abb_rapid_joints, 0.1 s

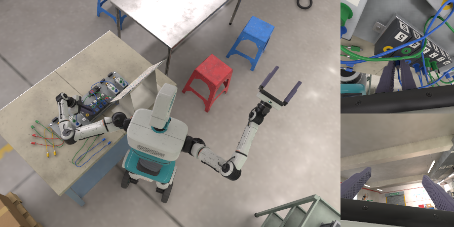R joints 38 144 -17 104 -16 -25 -14, 382 -534 861, 74 -25 62, -13 -96 -23, 128. L joints 104 130 -111 93 117 -90 -106, 163 527 83, 23 -57 -79, 93 38 0, 14. Torso joints 389. Base. Camera -581 -115 1995, 44 5 -90, 31 -94 10
T_ROB_R: MoveAbsJ [38.3,144.1,-17.5,103.8,-15.6,-24.8,-13.9], vmax, fine, tool0;
T_ROB_R: g_MoveTo 128.0;
T_ROB_L: MoveAbsJ [103.9,130.2,-111.0,93.4,117.0,-89.7,-105.6], vmax, fine, tool0;
T_ROB_L: g_MoveTo 14.2;
Set_torso [389.3];
Set_base [0.0,0.0,0.0];

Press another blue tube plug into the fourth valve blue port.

T_ROB_R: MoveAbsJ [38.4,144.0,-17.5,103.9,-15.6,-24.8,-14.0], vmax, fine, tool0;
T_ROB_L: g_MoveTo 29.2;
